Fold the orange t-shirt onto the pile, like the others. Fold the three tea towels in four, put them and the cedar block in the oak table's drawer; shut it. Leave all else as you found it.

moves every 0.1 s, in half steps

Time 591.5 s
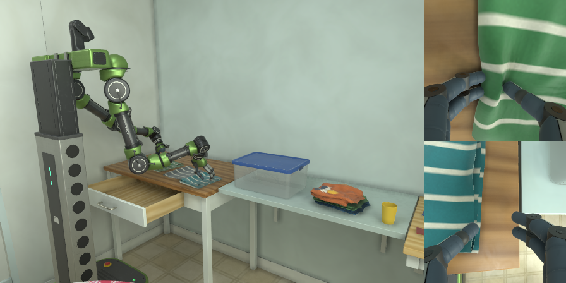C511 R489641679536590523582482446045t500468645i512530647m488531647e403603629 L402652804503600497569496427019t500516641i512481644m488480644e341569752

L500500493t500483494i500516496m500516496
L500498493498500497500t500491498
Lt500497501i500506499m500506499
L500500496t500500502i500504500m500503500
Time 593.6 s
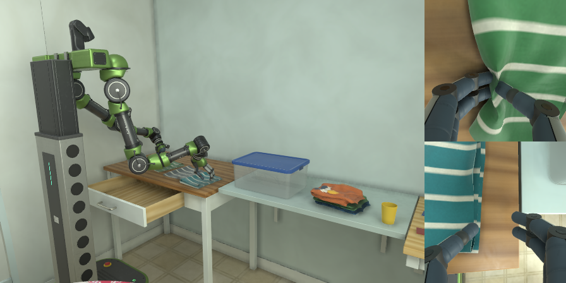C511 R489640678536590524582482446045t500468645i512530647m488531647e402603629 L404652802507599492568489428001t500507641i512489645m488490645e341568752

L498494497
L500486496
L501480495
L501474495i500517492
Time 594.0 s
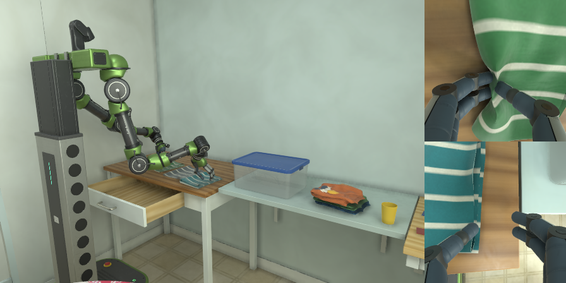C511 R489641678536590524582482446045t500468645i512530647m488531647e402603629 L404650802507599492568489428001t500507641i512489645m488490645e340570752

L501474495
L502474492
L502472492
L504468491
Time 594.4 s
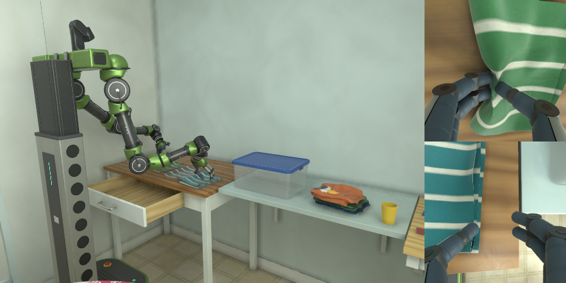C511 R489641678536590524582482446045t500468645i512530647m488531647e402603629 L405646801507599492568489428001t500507641i512489645m488490645e339572750

L504466491
L506462490
L508454486504498502500
L510446482508498509500
